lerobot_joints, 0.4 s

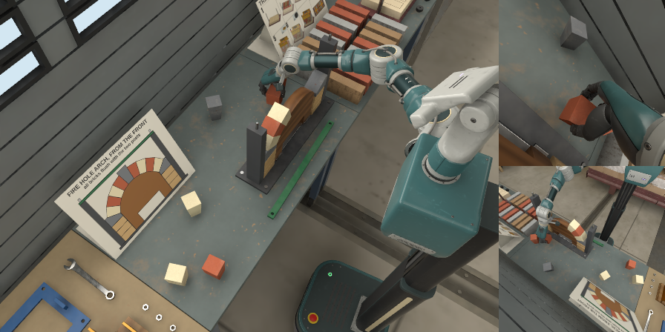R joints 59 55 -78 58 73 -45 3, 608 -447 94, -21 -14 -97, 98 4 -21, 51, tips 15 14 124, 24 81 125, 6 80 125, -10 42 56, -22 41 51. Torso joints 882. Base. Camera 227 582 1369, 22 -46 -86, -90 -44 1
{"j1.pos": 59.0, "j2.pos": 54.6, "j3.pos": -77.7, "j4.pos": 58.2, "j5.pos": 72.5, "j6.pos": -44.8, "j7.pos": 2.9, "grip.pos": 53, "thumb_x.pos": 14.7, "thumb_y.pos": 14.3, "thumb_z.pos": 124.4, "index_x.pos": 23.6, "index_y.pos": 80.5, "index_z.pos": 125.3, "middle_x.pos": 5.9, "middle_y.pos": 80.4, "middle_z.pos": 125.1, "ring_x.pos": -10.2, "ring_y.pos": 42.5, "ring_z.pos": 55.7, "little_x.pos": -21.8, "little_y.pos": 41.4, "little_z.pos": 51.0, "t1.pos": 881.6, "forward.pos": 0.0, "left.pos": 0.0, "turn_left.pos": 0.0}

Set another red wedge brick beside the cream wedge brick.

{"j1.pos": 68.6, "j2.pos": 60.9, "j3.pos": -80.6, "j4.pos": 77.5, "j5.pos": 62.8, "j6.pos": -58.8, "j7.pos": 21.9, "grip.pos": 38, "thumb_x.pos": 17.9, "thumb_y.pos": 51.9, "thumb_z.pos": 113.3, "index_x.pos": 21.6, "index_y.pos": 59.3, "index_z.pos": 121.4, "middle_x.pos": 5.4, "middle_y.pos": 59.1, "middle_z.pos": 119.1, "ring_x.pos": -10.5, "ring_y.pos": 42.0, "ring_z.pos": 56.1, "little_x.pos": -21.3, "little_y.pos": 41.4, "little_z.pos": 50.9, "t1.pos": 880.5, "forward.pos": 0.0, "left.pos": 0.0, "turn_left.pos": 0.0}
